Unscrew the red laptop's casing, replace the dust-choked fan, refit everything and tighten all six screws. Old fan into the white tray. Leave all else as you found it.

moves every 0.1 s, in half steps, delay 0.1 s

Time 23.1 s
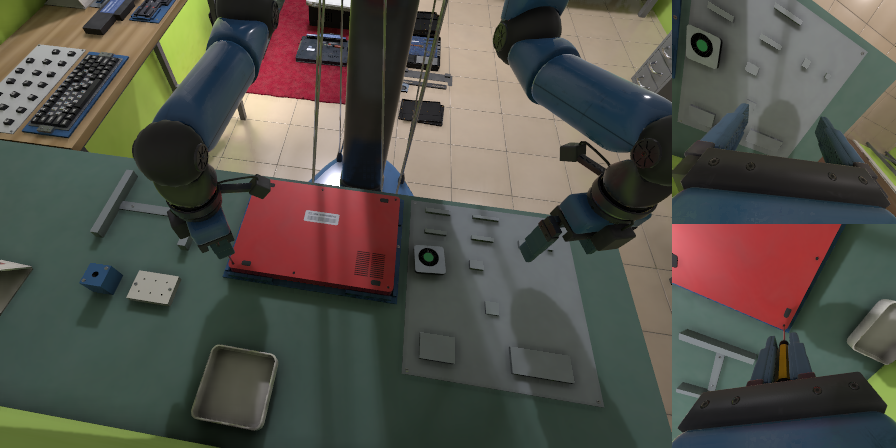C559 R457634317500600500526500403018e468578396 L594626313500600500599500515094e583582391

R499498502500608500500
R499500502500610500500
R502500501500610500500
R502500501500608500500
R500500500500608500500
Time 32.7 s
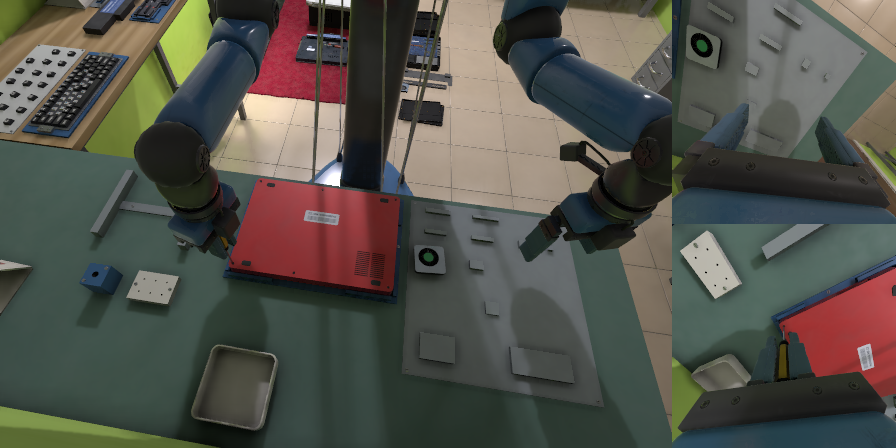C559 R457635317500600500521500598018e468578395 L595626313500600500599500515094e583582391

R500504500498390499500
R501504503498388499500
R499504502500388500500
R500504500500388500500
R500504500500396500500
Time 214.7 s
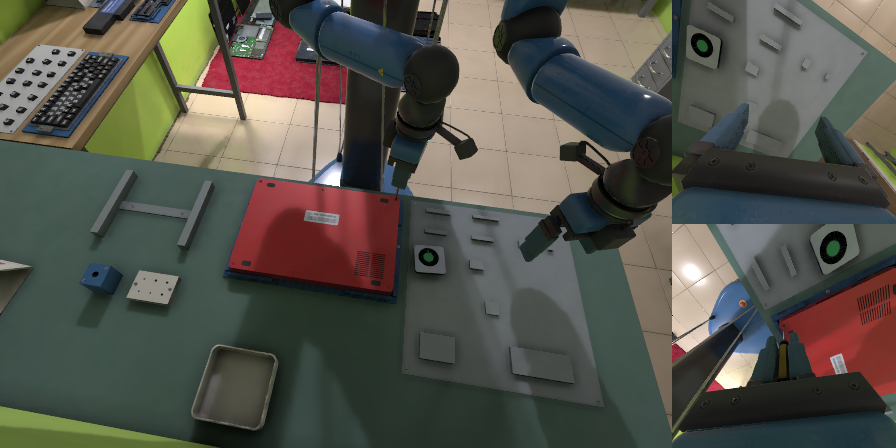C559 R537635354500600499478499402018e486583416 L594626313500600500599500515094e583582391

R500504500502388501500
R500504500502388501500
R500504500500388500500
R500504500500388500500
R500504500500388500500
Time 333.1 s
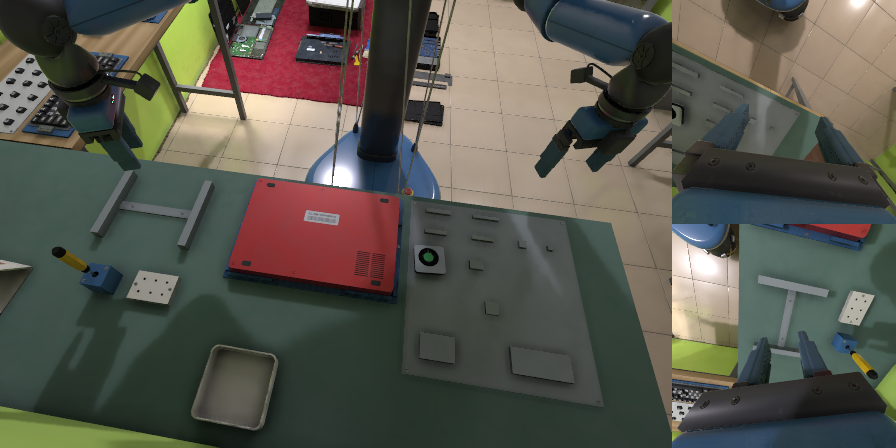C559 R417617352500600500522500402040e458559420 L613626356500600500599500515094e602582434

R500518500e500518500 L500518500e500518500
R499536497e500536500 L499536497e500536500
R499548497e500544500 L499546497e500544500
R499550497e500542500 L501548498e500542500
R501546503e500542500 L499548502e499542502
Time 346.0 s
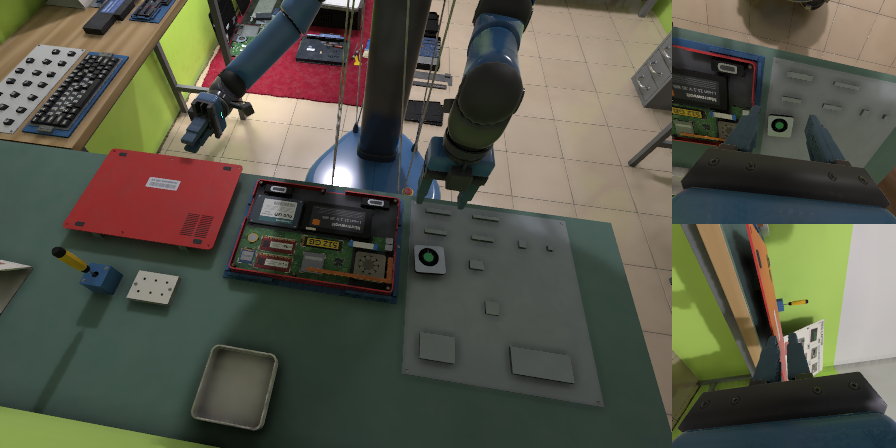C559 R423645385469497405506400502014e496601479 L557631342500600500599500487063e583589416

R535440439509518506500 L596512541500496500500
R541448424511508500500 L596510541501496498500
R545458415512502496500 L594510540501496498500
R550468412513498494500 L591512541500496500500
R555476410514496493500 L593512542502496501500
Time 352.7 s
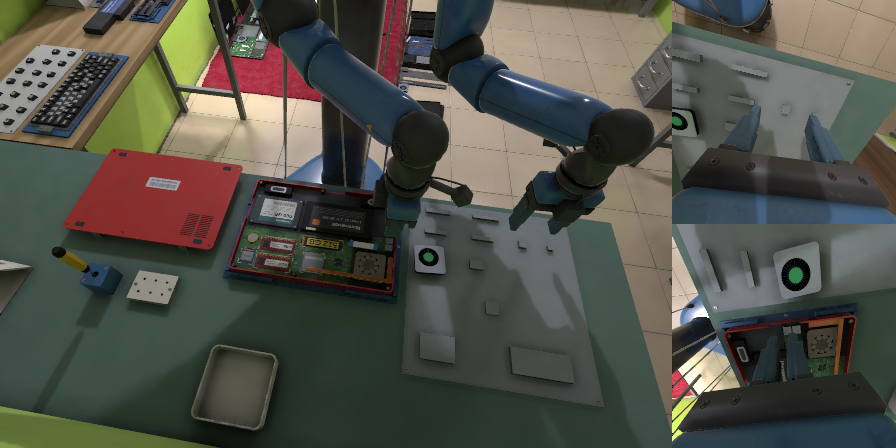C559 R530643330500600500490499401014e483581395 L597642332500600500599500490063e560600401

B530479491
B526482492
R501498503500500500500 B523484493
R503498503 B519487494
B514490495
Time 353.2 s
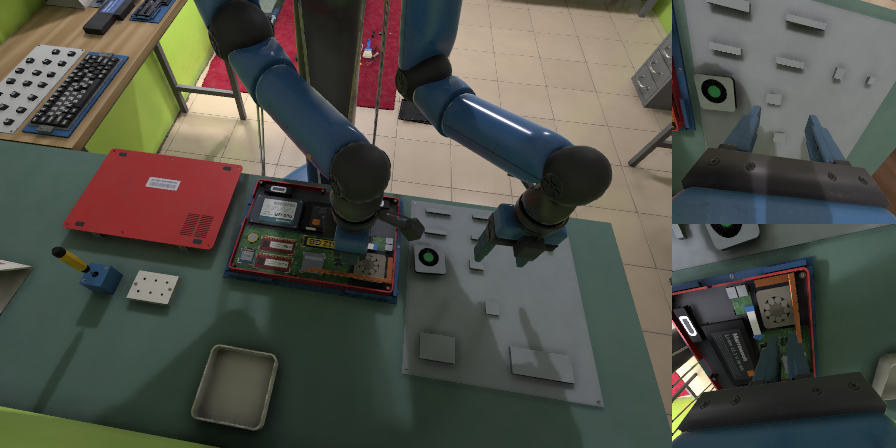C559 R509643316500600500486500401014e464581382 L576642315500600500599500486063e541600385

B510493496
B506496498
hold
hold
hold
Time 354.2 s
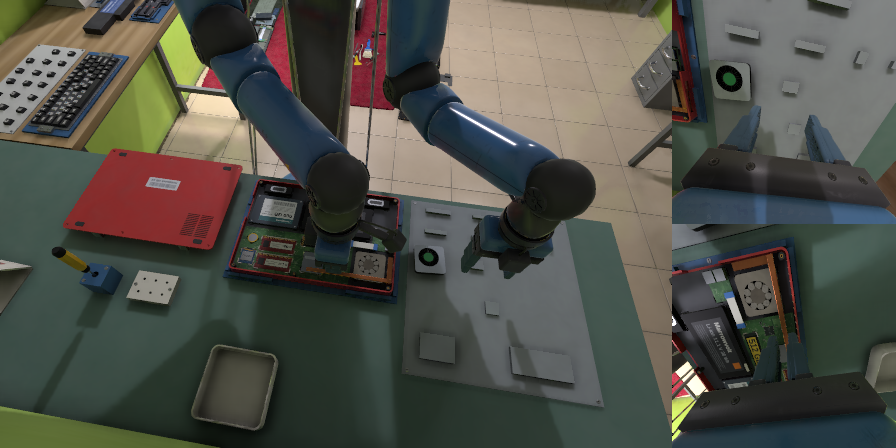C559 R505643313500600500485500401014e461581380 L572643312500600500599500485063e538600382

R502526501 L456502530500512500460
R500528500 L436504541500518500460
R500524500 L423506547500520500500
R500522500 L420506550500522500500
R500520500 L419506552499522502460
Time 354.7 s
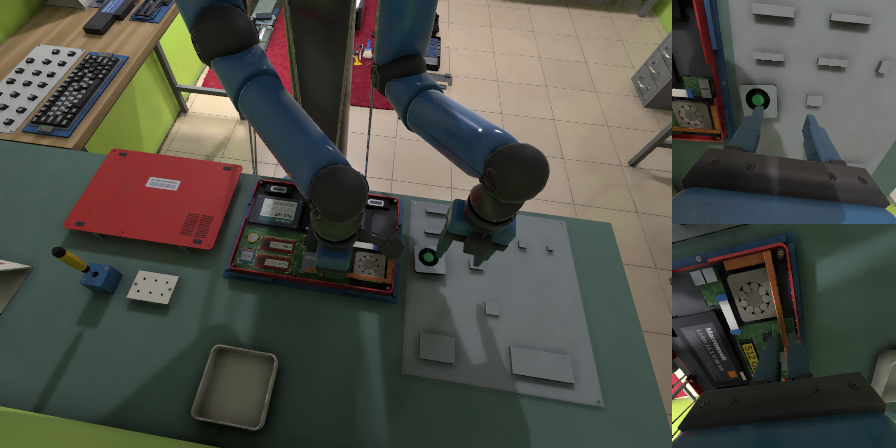C559 R505650313500600500485500401014e461580379 L556644321501600500596499471042e531602398

R501518498 L419506552501522503466
R500514500501500498486 L420508550502524501500
R500506500 L422510549500524500500
R500502500500500500500 L428516546499522502500
L451530530
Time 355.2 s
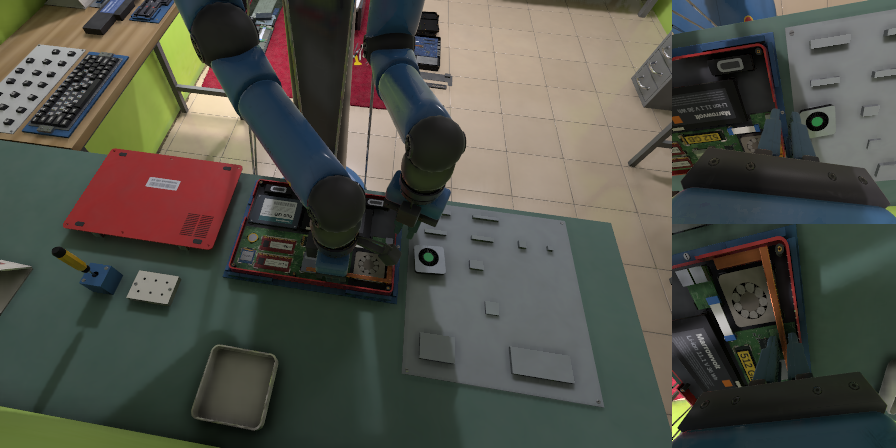C559 R505653313500600500485500401014e462579378 L536645334501600500588499452007e530600412

L480542513501504503500
L495536502
L498524499
L500516500
L500512500
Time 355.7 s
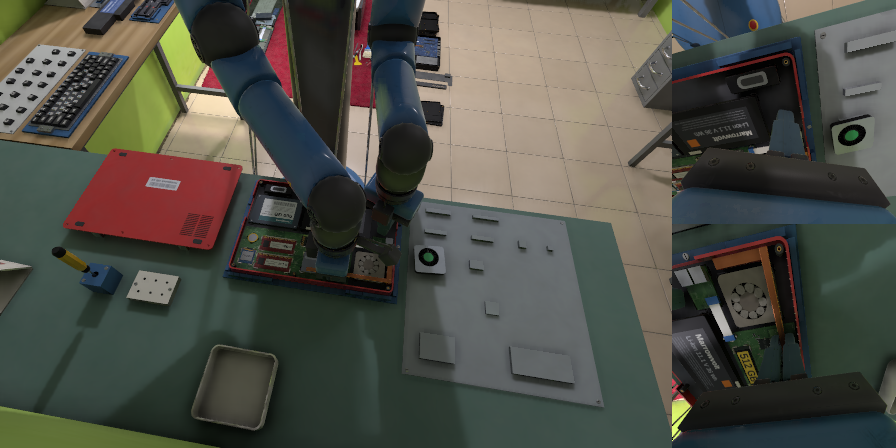C559 R505653313500600500485500401007e462579378 L530654338500600500585500447000e532599418

L500510500
hold
hold
R500494500
R500490500
R500488500
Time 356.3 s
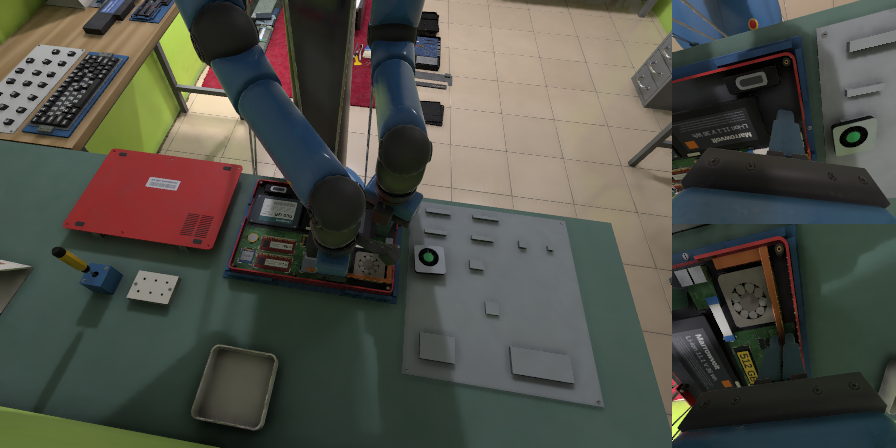C559 R505653313500600500485500401007e462579378 L530654338500600500585500447000e532599417

R500490500
R501486498 L500510500500500500500
R498482499 L500508500
R490468503 L500496500
R474456505 L500482500
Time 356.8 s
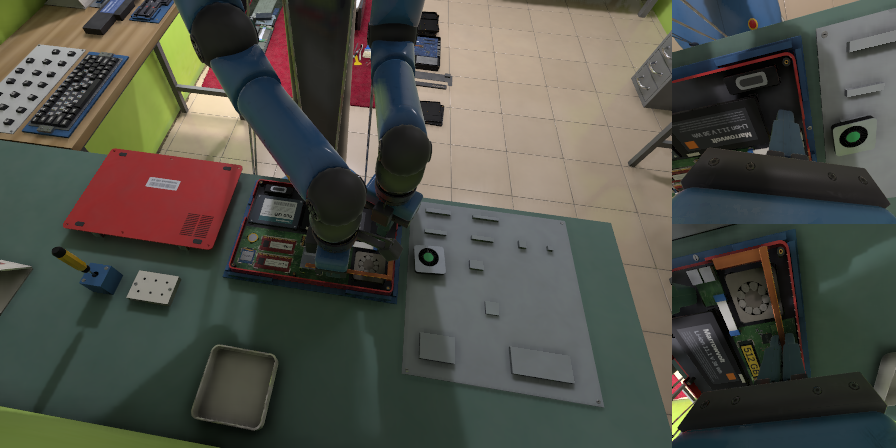C559 R505649313500600500485500401007e461580379 L530654338500600500585500447000e532599418

R445468513 L500466500
R420488522 L498460499500498500540
R405500527 L491470484500490500540
R405502527 L486486466500482500540
R407502523 L481492451500474500540
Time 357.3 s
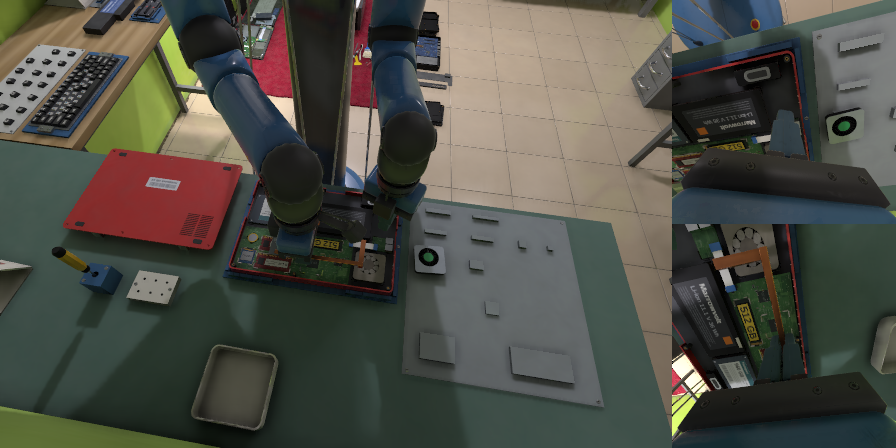C559 R486643318501600500485500401007e447591390 L529647335500600500588500452000e532600413

R407502523 L478492442500470500540
R409502524 L476492436500468500540
R408500526 L476492441500468500540
R409500524 L482492454500474500540
R413500523 L487494467500482500539
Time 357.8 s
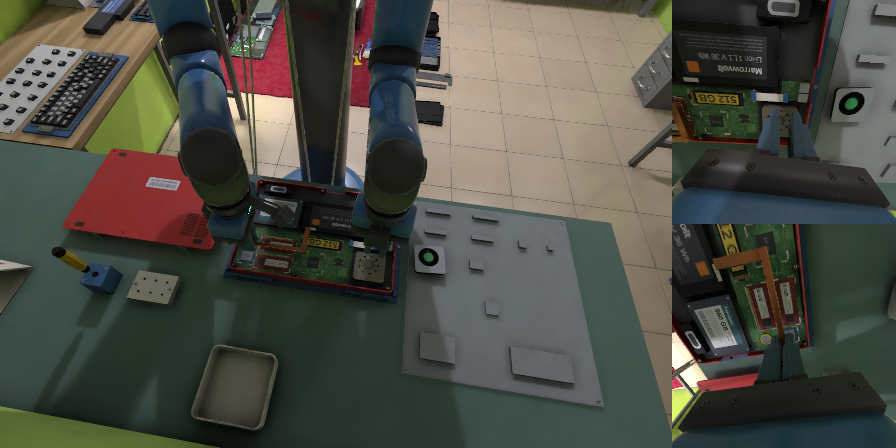C559 R460643325501600500485500401007e436597401 L523645320500600500598500479031e531602396

R432500520 L492496482500490500500
R454500512
R476500506
hold
hold
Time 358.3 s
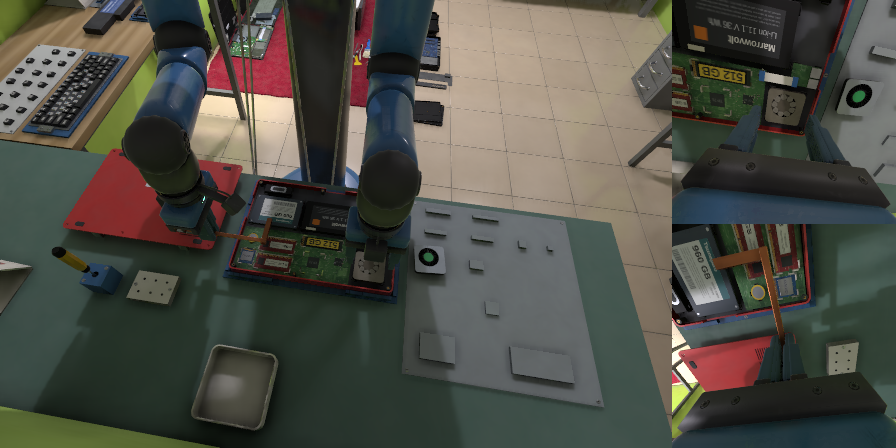C559 R446643328500600500485500401007e433599406 L521644316500600500599500485062e531602394

hold
L501518503
L500536504497500501500
L501536503
L499526502500500500500
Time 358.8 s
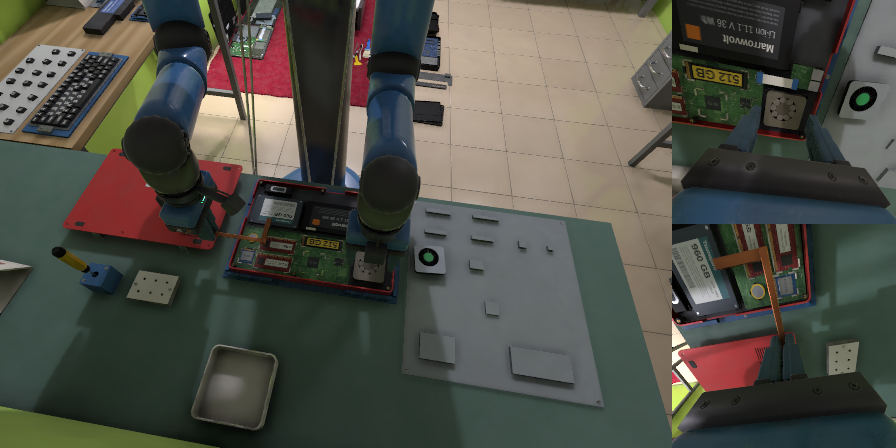C559 R446643328500600500485500401007e433599405 L521648317500600500599500485062e531602395

L500518500
L500514500
R500500500
hold
L500500500500500500460
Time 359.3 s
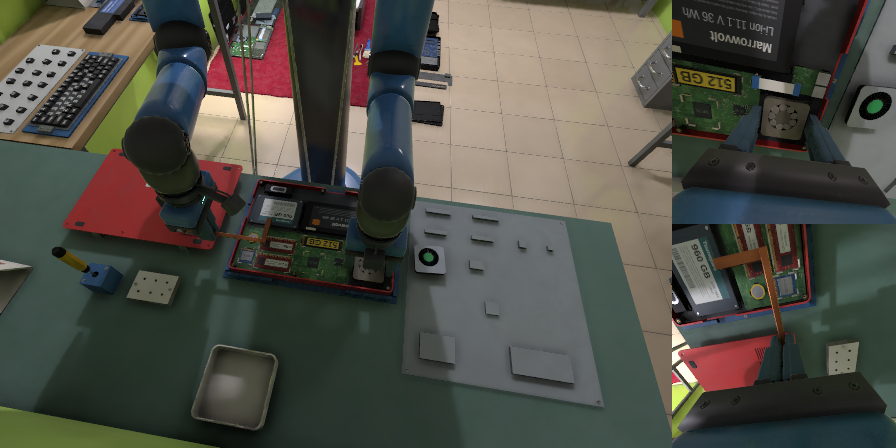C559 R446643328500600500485500401007e433599405 L522653317500600500599500485062e531602396

L500500500500500500460
L500498500500500500460
hold
L500500500500500500460
L500500500500500500490
L500500500500500500490
L500500500500500500490
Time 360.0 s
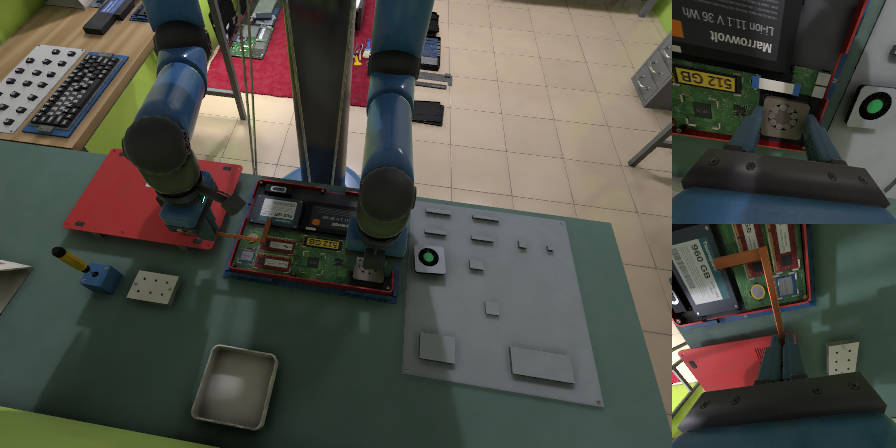C559 R446643328500600500485500401007e433599405 L522653317500600500599500485057e531602396

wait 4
L500494500
L498484499
L492466493
L481454484
L457466463
L435486442500502500500
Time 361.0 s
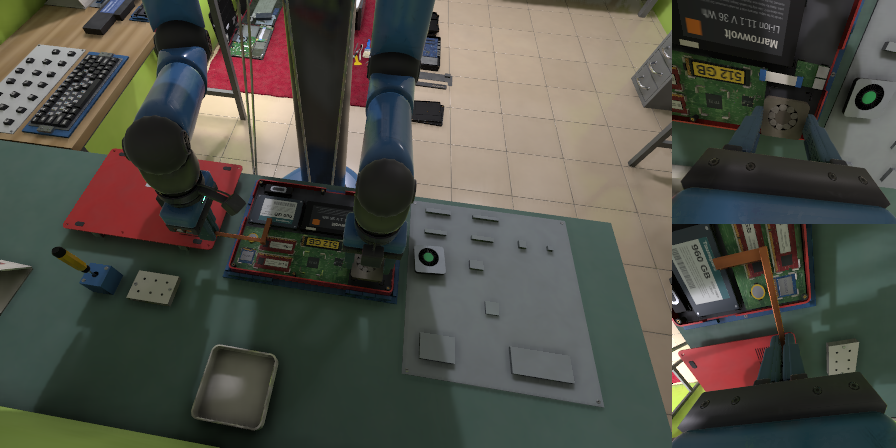C559 R447643328500600500485500401007e433599405 L518646314500600499599500485057e530601390

L424498431
L422500430
L424498431
L424498431
L424498433
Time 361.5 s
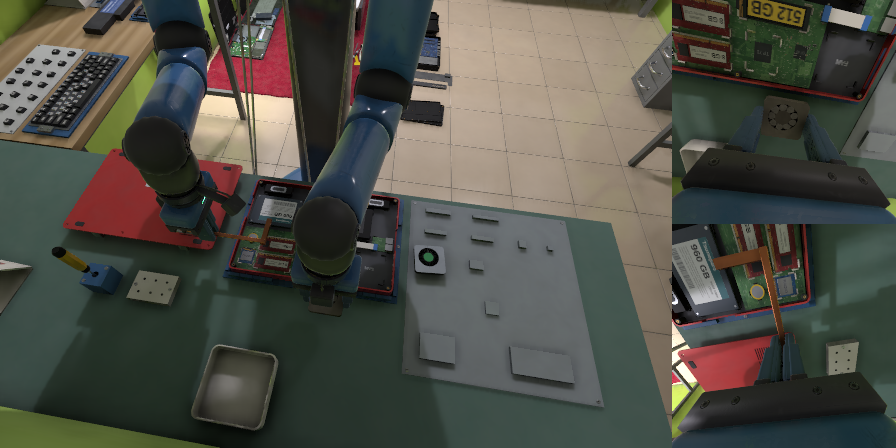C559 R446643328500600500485500401007e433599405 L498645295501600500599499484057e522597368

L424498433
L424498431
L424498431
L425498433
L430498438499502502500
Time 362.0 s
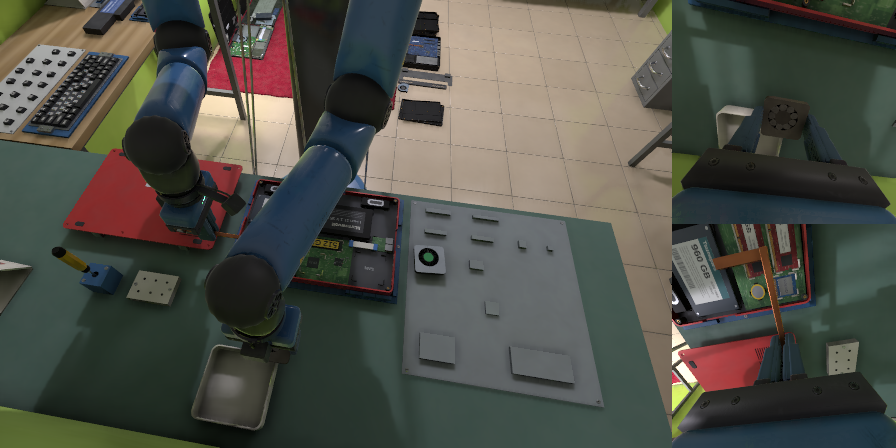C559 R446643328500600500485500401007e433599405 L477645276501600500599500484057e508583347

L447496451
L464496466
L481500482
hold
hold
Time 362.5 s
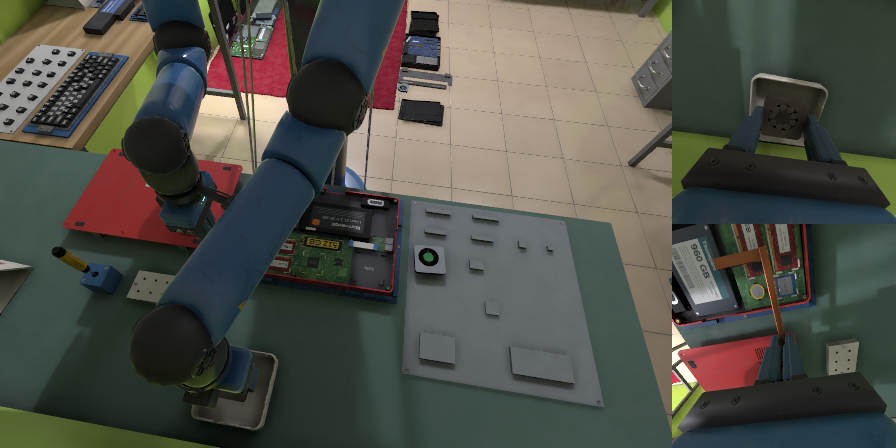C559 R446643328500600500485500401007e433599405 L466645266500600500599500483057e501572337

L502498501
hold
hold
L502512501
L503524503
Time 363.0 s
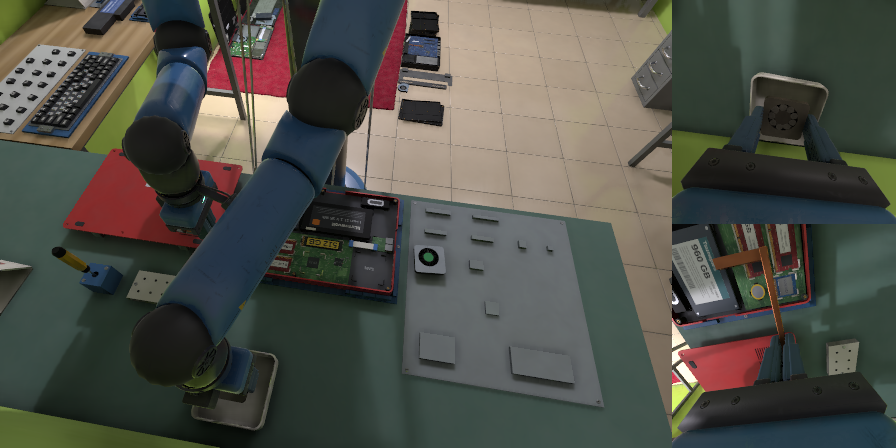C559 R446643328500600500485500401007e433599405 L466645266500600500599500483057e501573337

L501530503
L500530500
L500528500
L500524500
L500516500
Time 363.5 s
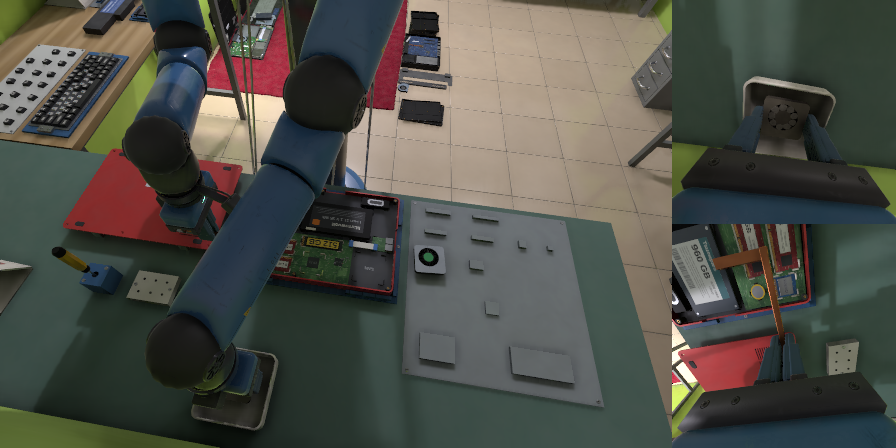C559 R446643328500600500485500401007e433599405 L466654267500600500599500483057e500570334

L500510500
hold
hold
hold
L500500500501500498510
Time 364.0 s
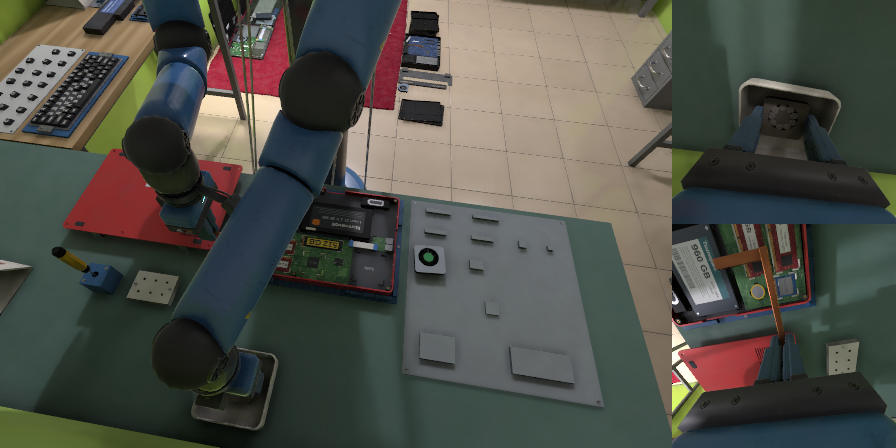C559 R446643328500600500485500401007e433599405 L466656266500600500599500483057e500569333

L500500500501500498508
hold
hold
hold
hold
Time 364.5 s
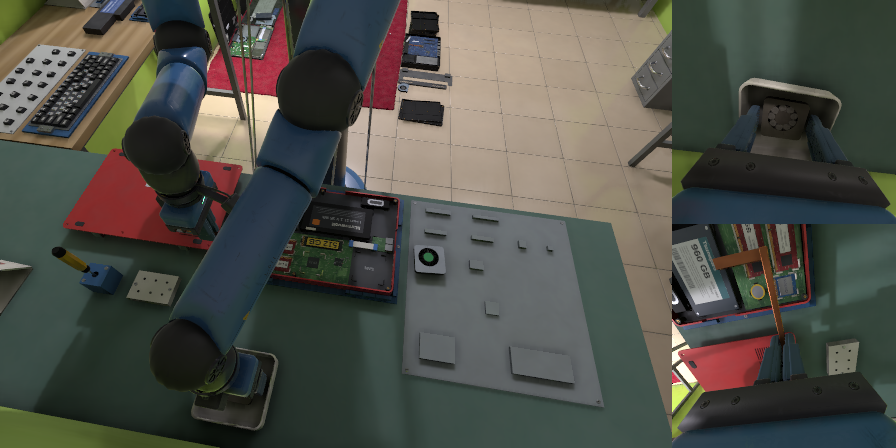C559 R446643328500600500485500401007e433599405 L466656266501600500599499483065e499568333

L502480501
L504450501
L520444514500498500500
L549460533
L571478548500498500511
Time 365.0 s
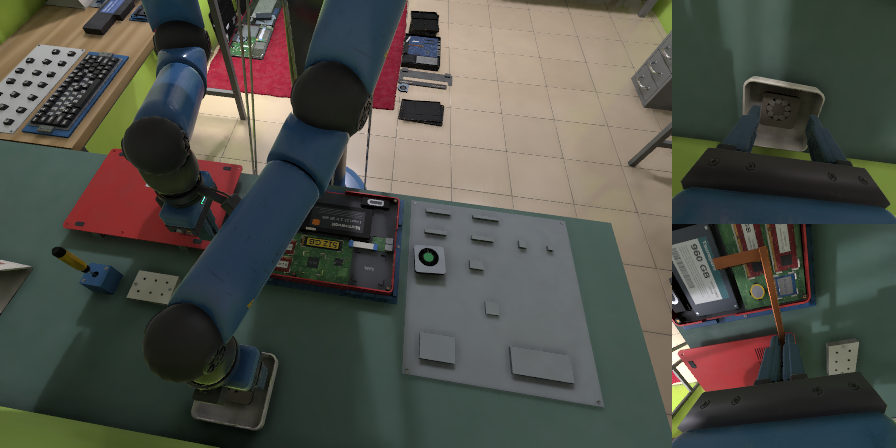C559 R446643328500600500485500401007e433599405 L471646270500600500599500484065e505579342

L585490556500498500500
L592496561500496500500
L592500561
L592502561501498498500
L592502561503498499500
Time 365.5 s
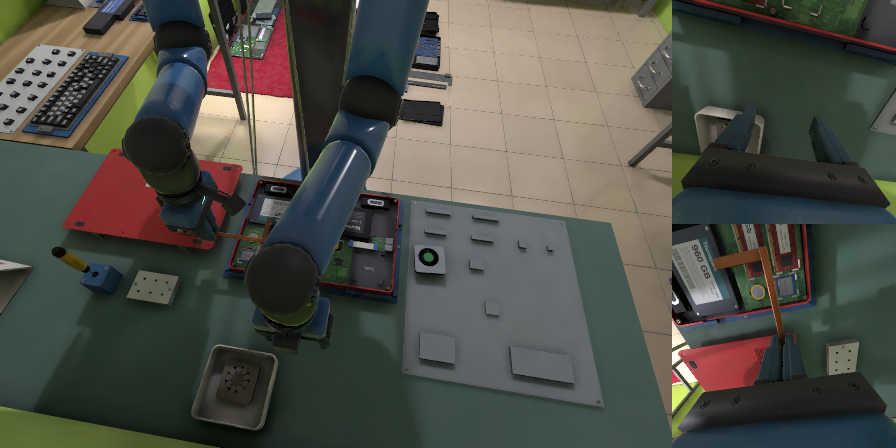C559 R446643328500600500485500401007e433599405 L495644285500600499599500487076e520594362

L594500561503496499500
L594500561
L592500561500498500500
L592500561500496500500
L592502561
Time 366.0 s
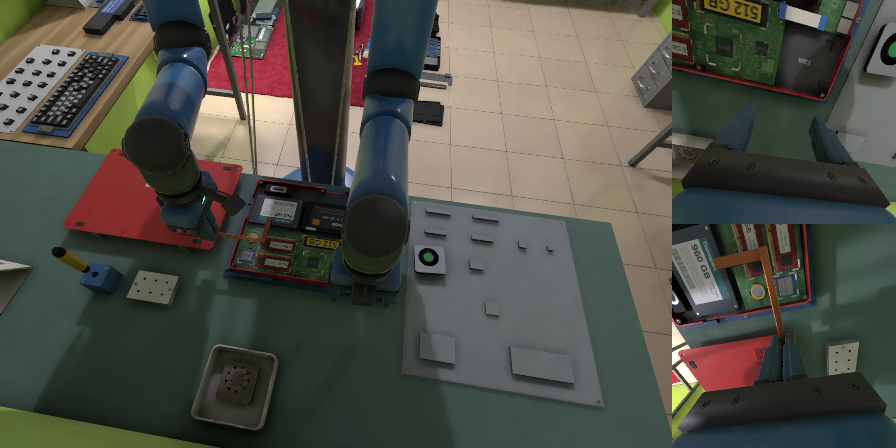C559 R446643328500600500485500401007e433599405 L518644300499600499599500489076e528599377

L593502559501498498500
L593500559501498498500
L592500561501496498500
L585500556
L565500543
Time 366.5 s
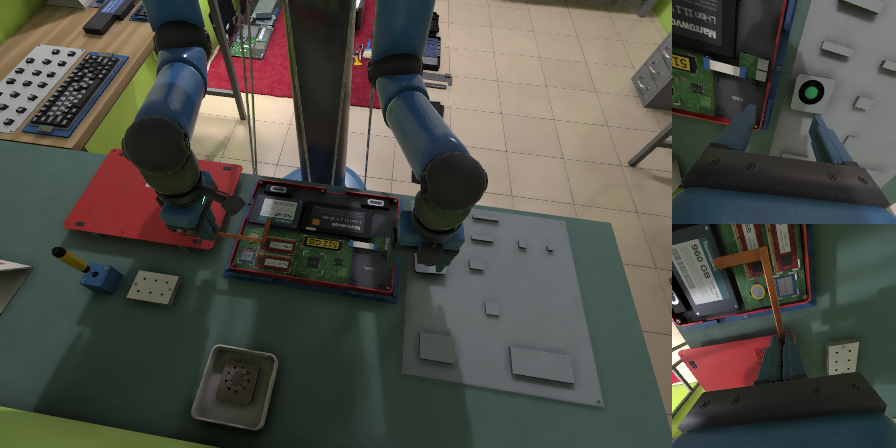C559 R446643328500600500485500401007e433599405 L545644318500600499600500492076e531602395

L545502529
L523500513
hold
hold
L500504500
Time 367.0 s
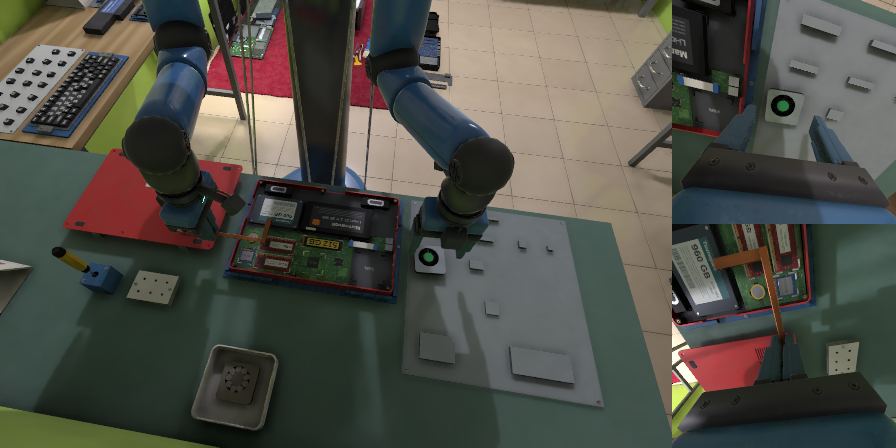C559 R446643328500600500485500401007e433599405 L551644322500600499600500492076e531602398

L500522500502498501500
L499540502502496501500
L500538500
L500528500
L500518500
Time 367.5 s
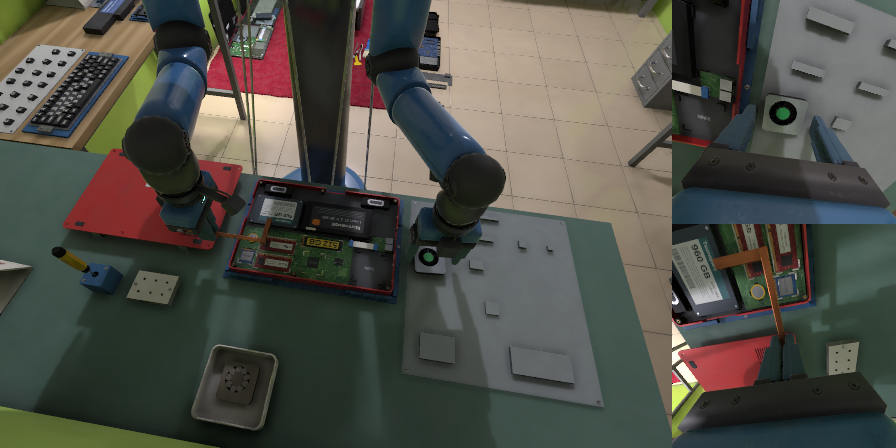C559 R446643328500600500485500401007e433599405 L551652322500600500600500494076e531602398

L500512500
L499506502
L499502502
hold
L500500500500500500460
L500500500500500500460
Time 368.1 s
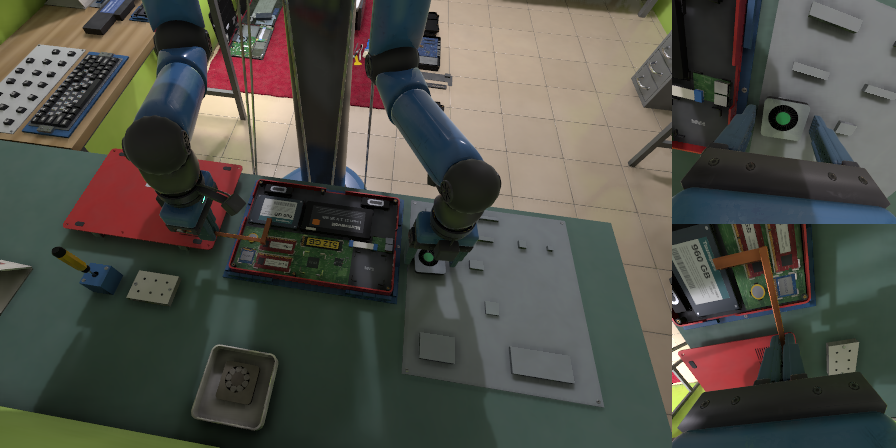C559 R446643328500600500485500401007e433599405 L551654322500600500600500494076e531602399

L501498498500500500460
L500498500500500500460
L500500500500500500490
L500500500500500500490
L500498500500500500490
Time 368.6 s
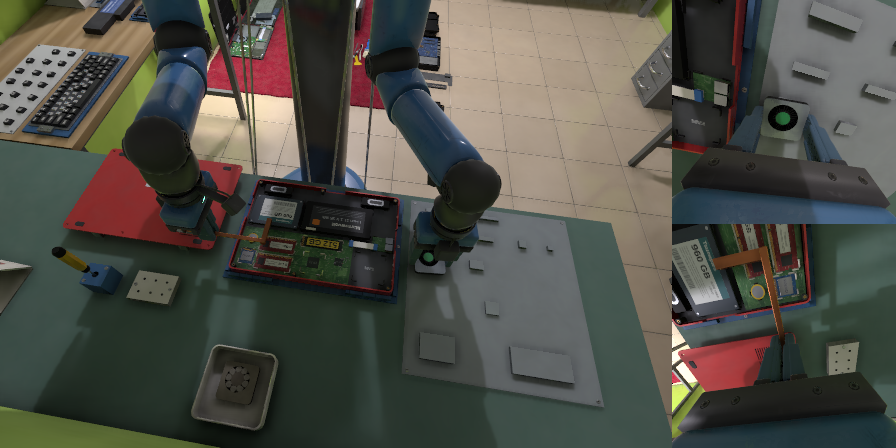C559 R446643328500600500485500401007e433599405 L551654322500600500600500494057e531602398

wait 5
L500494500
L498486499
L488468497500502500500
L474456496
L441468491500504500500
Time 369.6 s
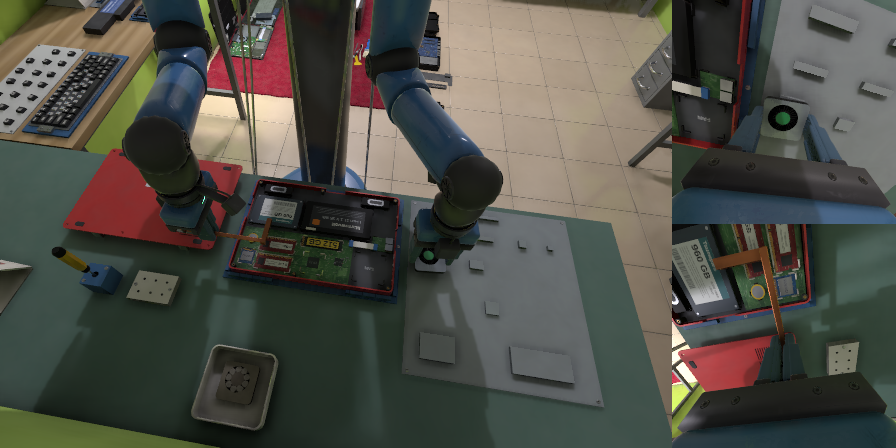C559 R447643328500600500485500401007e433599405 L549649321500600500600500493057e531602398

L413488487500508500500
L400500486500508500500
L403504485501508503500
L425514487501506503500
L454522492499504502500
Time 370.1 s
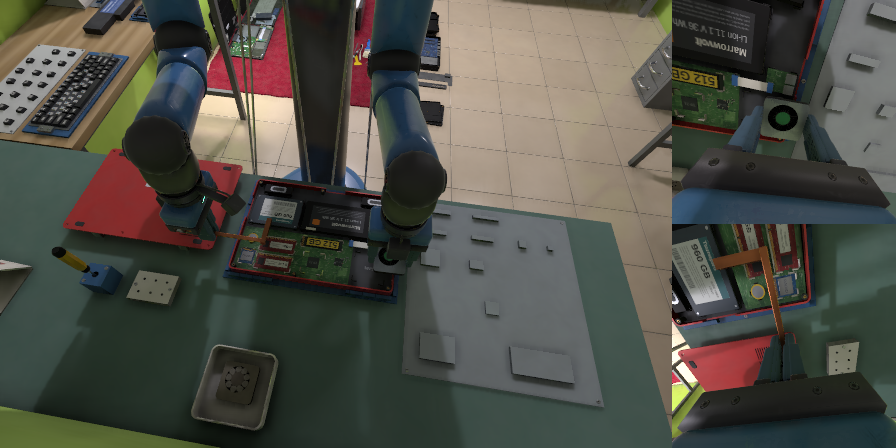C559 R446643328500600500485500401007e433599405 L528647318501600501599499487057e531602396

L477516497
hold
hold
hold
hold
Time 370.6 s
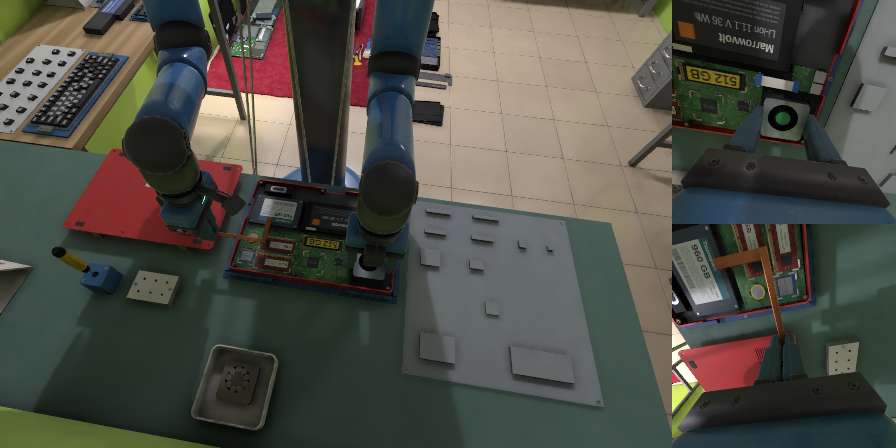C559 R446643328500600500485500401007e433599405 L521650317500600500599500486057e531602395

L500508500
L502514501
L502512501
L500508500
L500506500
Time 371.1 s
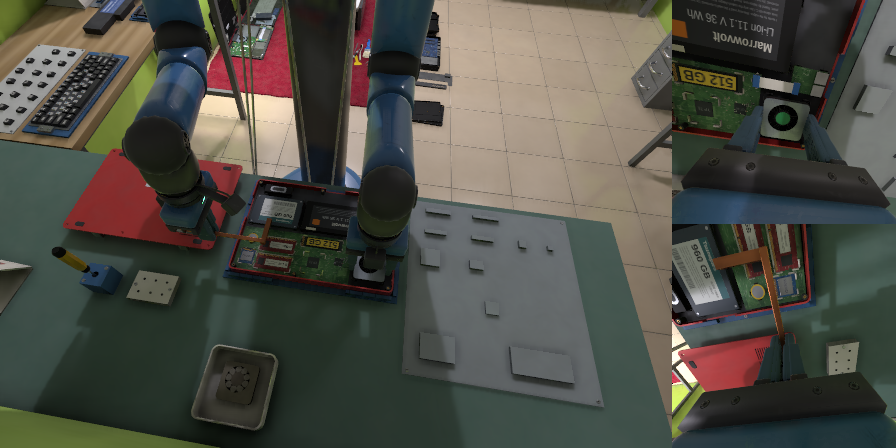C559 R446643328500600500485500401007e433599405 L522652317500600500599500486057e531602396

L500506500
L500504500
L500502500
L500504500
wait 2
L500508500
L500512500
L500518500
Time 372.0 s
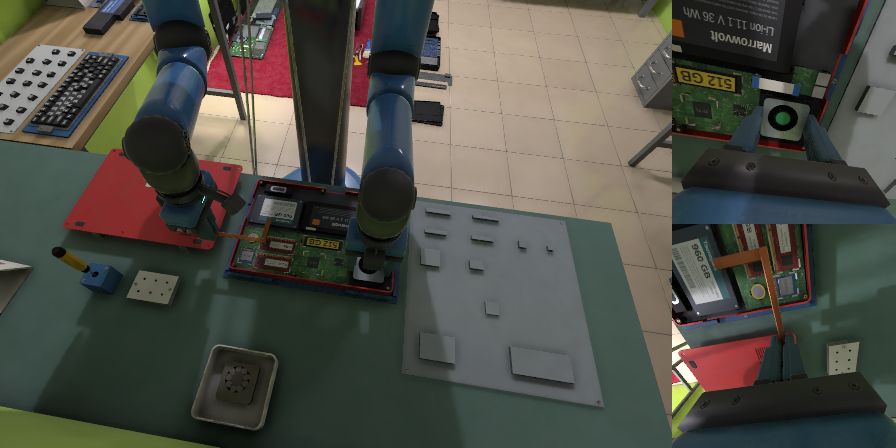C559 R446643328500600500485500401007e433598405 L522653317500600500599500485057e531602396

L500522500
hold
hold
L500514500
L500506500
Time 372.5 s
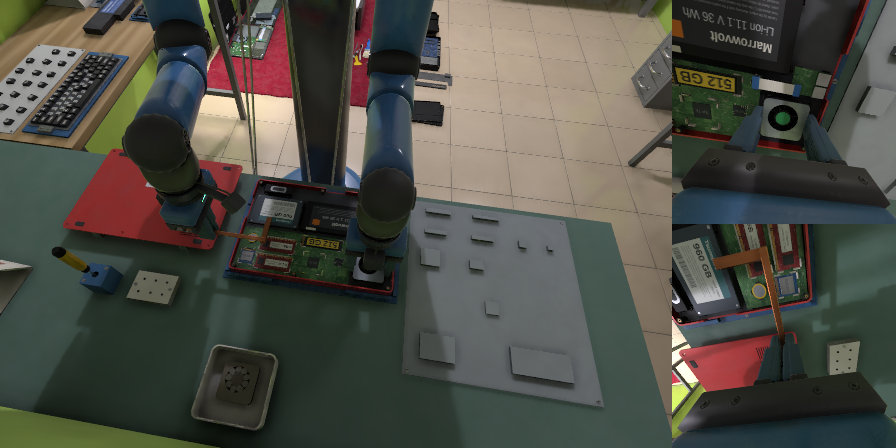C559 R446643329500600500485500401007e433599405 L522654317500600500599500485057e531602395

L500504500
L500500500
hold
L500498500
hold
L500496500
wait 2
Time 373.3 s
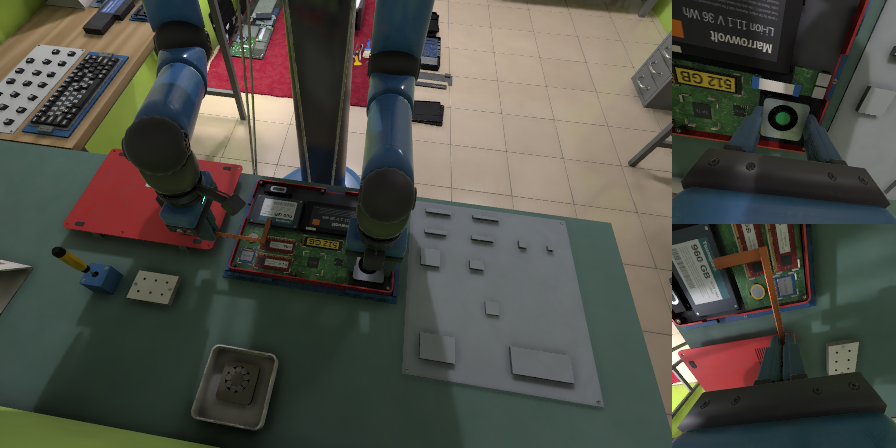C559 R446643328500600500485500401007e433599405 L522654317500600500599500485057e531602396

L500498500
L500500500500500500510
L500502500500500500506
hold
hold
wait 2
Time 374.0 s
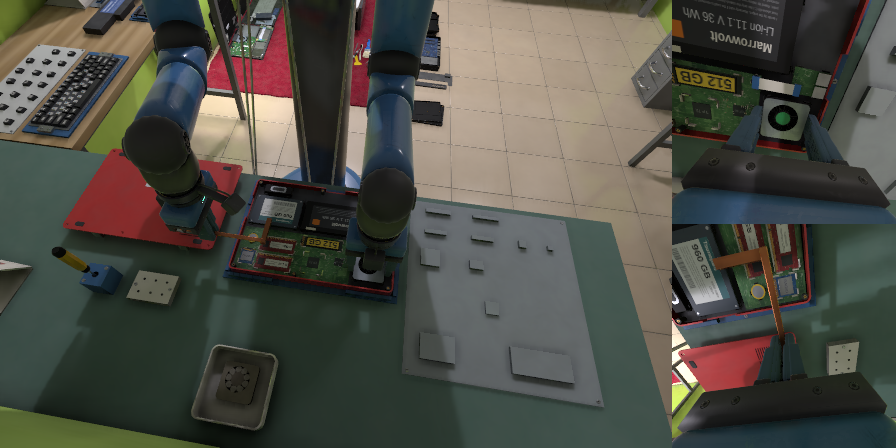C559 R446643328500600500485500401007e433599405 L522654317500600500599500485063e531602396

R504500500 L500498500
R524500494 L500492500
R548500487 L502482501
R570500481 L512468498
R585500476 L527456496
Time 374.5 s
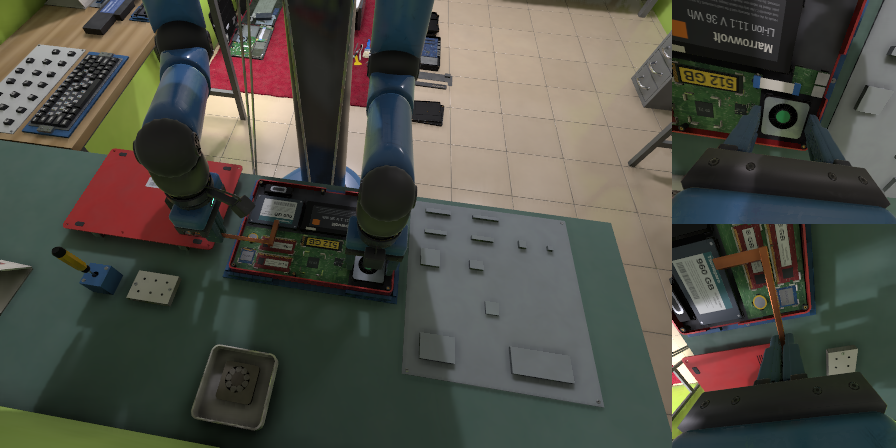C559 R454643326500600500485500401007e436597402 L522651317500600500599500485063e531602395

R591500476 L556466494
R593500477 L584486490
R593500477 L595494489
R591500476 L597494489
R592502474 L598494487
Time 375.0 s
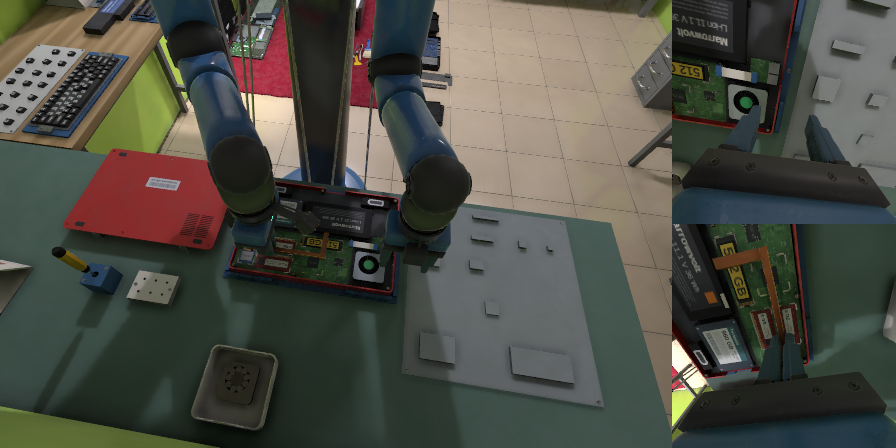C559 R476644320500600500485500401007e444593393 L539645315499600500599501485063e532602393

R591502476 L596494487
R591500476 L595494489
R584504478 L591494489
R557520486 L575496491
R526534493 L552496495
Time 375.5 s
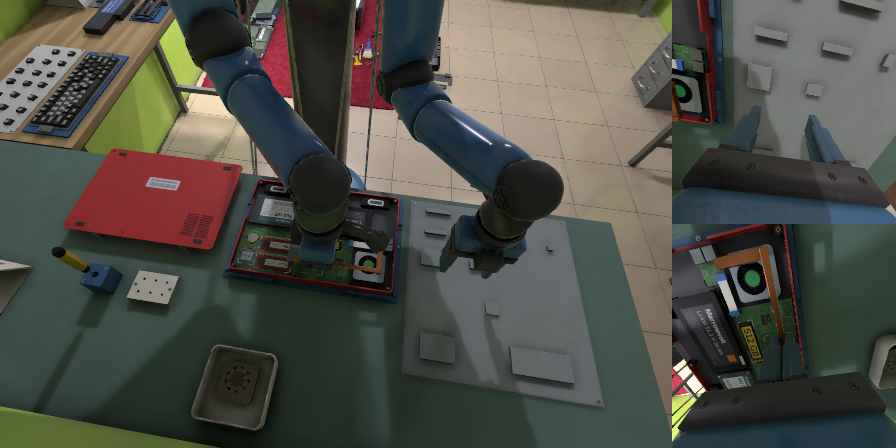C559 R503646313500600500485500401007e461580380 L567643311499600500599501485063e537600383

R507526499 L525496497
L506498500
hold
hold
hold
